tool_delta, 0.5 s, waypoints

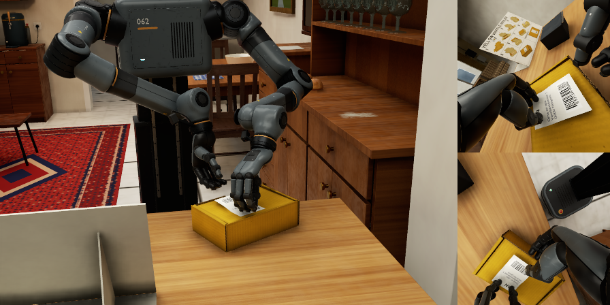R -47 474 1263, 51 49 -70, -29 87 40, 20, tips 16 29 123, 25 66 125, 6 65 124, -14 66 121. L 37 500 1156, 10 98 -15, 65 5 76, 24, tips 17 -27 124, 25 -67 124, 6 -67 124, -14 -67 121. Base. Camera 589, -1 30 95, 100 3 0

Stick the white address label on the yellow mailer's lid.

R500514491500501499504t501498500i500502500m500502500r500502500 L500501506500501501501t501500500i500499500m500501500r500499500 B500500500
